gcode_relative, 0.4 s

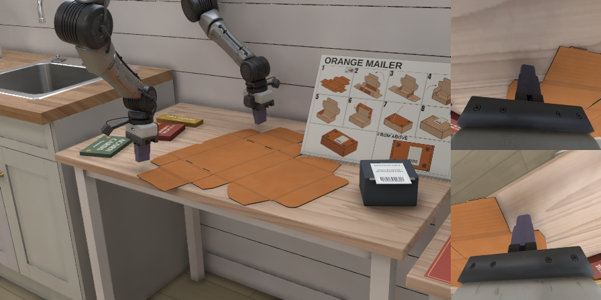R -49 -179 814, -6 -6 -100, -66 75 0, 0. L 290 123 813, 6 6 -100, 66 -75 0, 0. Base. Camera 311 -1628 1395, -8 93 -36, 100 6 -6

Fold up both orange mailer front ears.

T1 G91 G1 X5.6 Y5.9 Z-18.8
T2 G91 G1 X-4.9 Y-5.0 Z-19.0 A0.0 B0.0 C0.0 S0.2
